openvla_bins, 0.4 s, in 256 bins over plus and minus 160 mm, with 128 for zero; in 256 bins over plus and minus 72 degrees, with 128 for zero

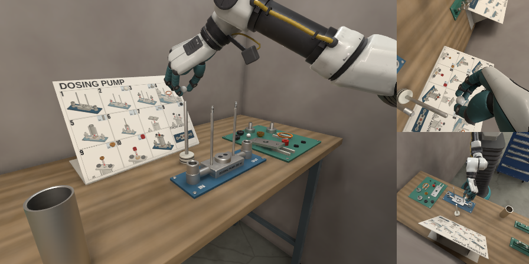R -38 -114 525, -15 47 87, -93 24 -29, 12, tips 15 32 124, 24 59 126, 6 60 125, -10 42 58, -21 41 52. Base. Camera 1133, -1 -95 -33

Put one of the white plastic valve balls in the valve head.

132 197 118 89 150 138 0 128 128 128 128 128 128 128 128 128 128 128 128 128 128 128 128 128 128
